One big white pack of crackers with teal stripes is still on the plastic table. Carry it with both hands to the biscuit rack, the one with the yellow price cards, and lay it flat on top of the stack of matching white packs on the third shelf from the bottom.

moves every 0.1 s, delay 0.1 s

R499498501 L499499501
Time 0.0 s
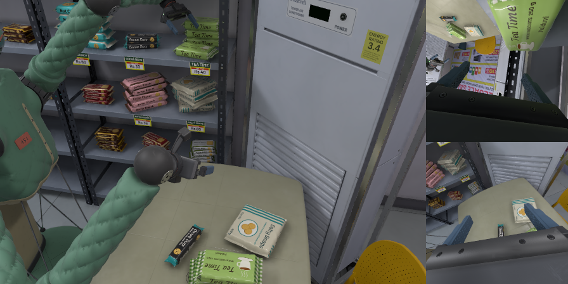C536 R483651432534559574591500458110e381701348 L469620635556556439576496565110e401565551

L504499499499499497500e499499501
L511499496499497492500e490490503
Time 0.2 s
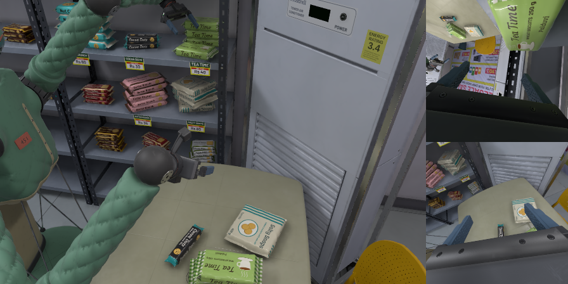C536 R483651432534559574591500458110e381701348 L470620635556556439576496565110e401565551

L518496495498494486500e481481506
R498498501 L524493494498492482500e479480507
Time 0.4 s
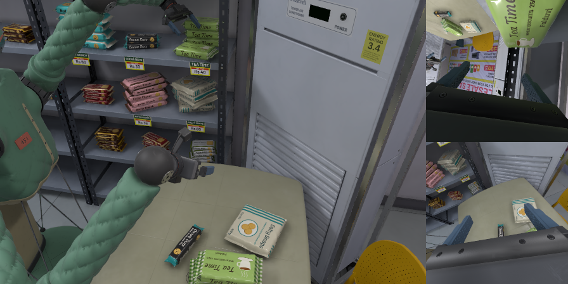C536 R483651432534559574591500458110e381701348 L473620634562551440573491567110e399563552

L527489497499490480500e487489503
L527486502500489480500e497498499
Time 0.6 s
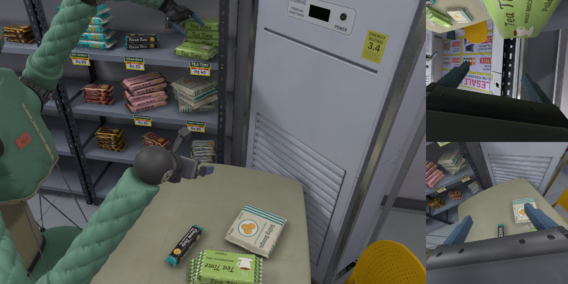C536 R483651432534559574591500458110e381701348 L477619633569544442569485571110e393557554

L526483509500488480500e502502498
L524479514500487480500e503502499
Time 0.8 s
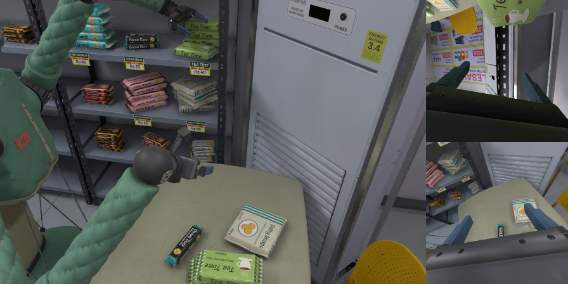C536 R483651431534559574591500458110e381702348 L484616633581530449558473577110e391556553

L519475519501486481500e509508495
L515471522502486482500e511510494
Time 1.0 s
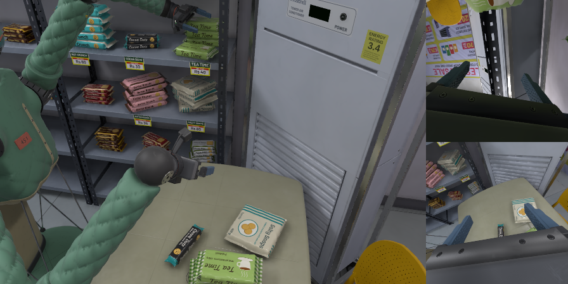C536 R483651432534559574591500458110e381702348 L490611636589518458546466582110e391556553

R498498501 L511474521502488484500
L507478518501491487500
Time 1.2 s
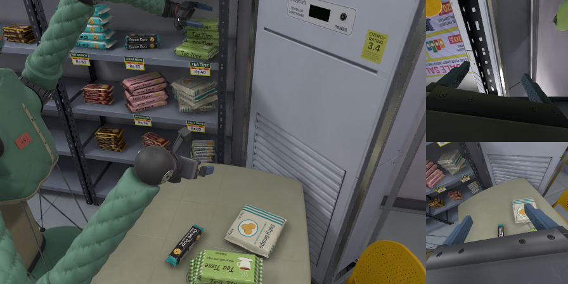C536 R483651432534559574591500458110e381701348 L493605640594507467533459585110e392557552

L503487513501494493500
L501494507500497497500
